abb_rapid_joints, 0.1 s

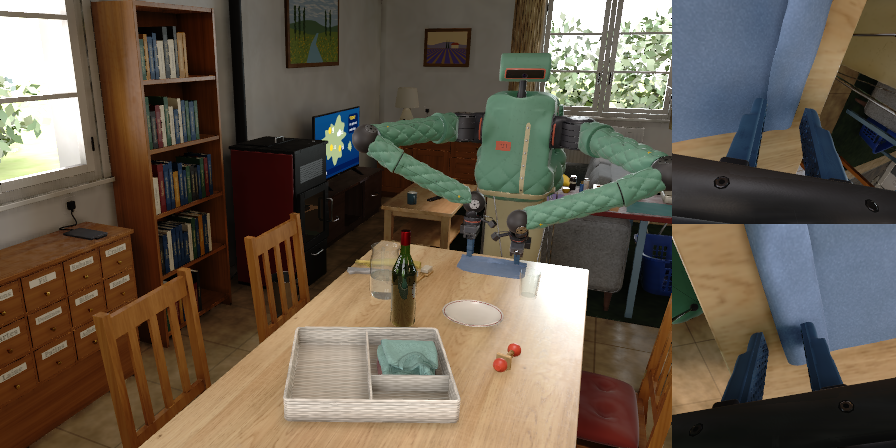R joints 92 35 -126 133 63 -64 11, 484 -91 25, 4 0 -100, 100 5 4, 30. L joints 85 38 -113 116 107 -74 -17, 516 98 42, -53 -3 -85, -84 -4 53, 30. Torso joints 696. Base. Camera 2655 320 811, -87 -40 -30, -42 91 0
T_ROB_R: MoveAbsJ [92.2,35.2,-126.1,132.7,63.0,-64.3,11.3], vmax, fine, tool0;
T_ROB_R: g_MoveTo 30.1;
T_ROB_L: MoveAbsJ [84.8,38.4,-113.4,115.6,106.8,-74.5,-17.1], vmax, fine, tool0;
T_ROB_L: g_MoveTo 29.9;
Set_torso [695.8];
Set_base [0.0,0.0,0.0];

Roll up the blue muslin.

T_ROB_R: MoveAbsJ [92.3,35.2,-126.0,132.8,63.2,-64.4,11.2], vmax, fine, tool0;
T_ROB_L: MoveAbsJ [87.4,38.9,-115.3,120.1,99.4,-70.9,-11.7], vmax, fine, tool0;
Set_torso [693.4];
Set_base [0.0,0.1,0.0];
